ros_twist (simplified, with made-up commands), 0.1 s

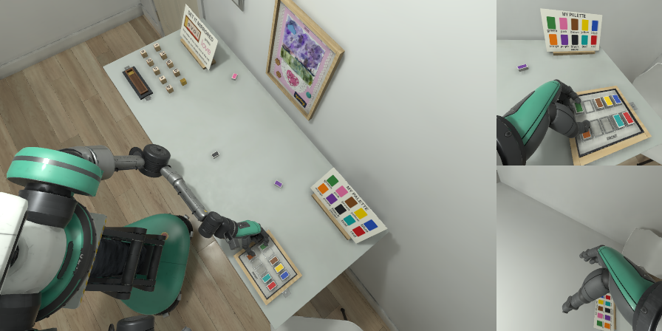R 516 -99 558, 67 72 17, 74 -65 -13, 96, tips 15 -12 123, 21 106 124, 4 106 125, -13 107 122, -28 104 102. L 596 104 44, 40 -53 -74, -72 -69 10, 26, tips 15 -19 124, 15 -75 125, 7 -43 74, -10 -40 65, -22 -39 59. Base. Camera 538 46 1004, -2 35 -94, 99 12 3

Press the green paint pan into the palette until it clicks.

right_twist: {linear: {x: 0.000, y: 0.000, z: 0.000}, angular: {x: 0.00, y: 0.00, z: 0.00}}
right_gripper: {position: 0.096}
right_thumb: {thumb_x: 0.000, thumb_y: 0.000, thumb_z: 0.000}
right_index: {index_x: 0.000, index_y: 0.000, index_z: 0.000}
right_middle: {middle_x: 0.000, middle_y: 0.000, middle_z: 0.000}
right_ring: {ring_x: 0.000, ring_y: 0.000, ring_z: 0.000}
right_little: {little_x: 0.000, little_y: 0.000, little_z: 0.000}
left_twist: {linear: {x: -0.009, y: 0.007, z: -0.047}, angular: {x: -0.08, y: 0.02, z: 0.01}}
left_gripper: {position: 0.026}
left_thumb: {thumb_x: 0.000, thumb_y: 0.000, thumb_z: 0.000}
left_index: {index_x: 0.000, index_y: 0.000, index_z: 0.000}
left_middle: {middle_x: 0.000, middle_y: 0.000, middle_z: 0.000}
left_ring: {ring_x: 0.000, ring_y: 0.000, ring_z: 0.000}
left_little: {little_x: 0.000, little_y: 0.000, little_z: 0.000}
cmd_vel: {linear: {x: 0.000, y: 0.000}, angular: {z: 0.00}}
